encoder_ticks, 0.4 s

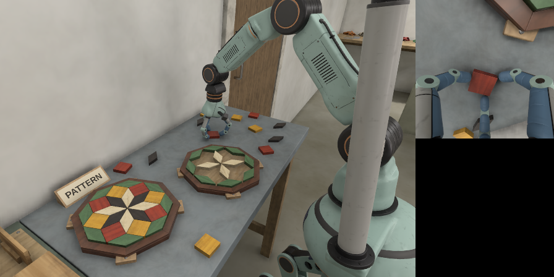R joints -2 28 96 -1 45 -40, 499 15 12, 0 0 -100, 74 67 0, 55, tips 0 -35 137, 31 18 138, -31 18 138. Torso joints 216. Base. Camera -164 699 525, 62 -61 -49, -69 -72 3
2029,2370,3146,2042,2559,1591,55,0,-35,137,31,18,138,-31,18,138,216,0,0,2048

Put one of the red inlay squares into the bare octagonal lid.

2029,2374,3146,2042,2555,1591,54,0,-33,135,29,17,135,-29,17,135,216,0,0,2048
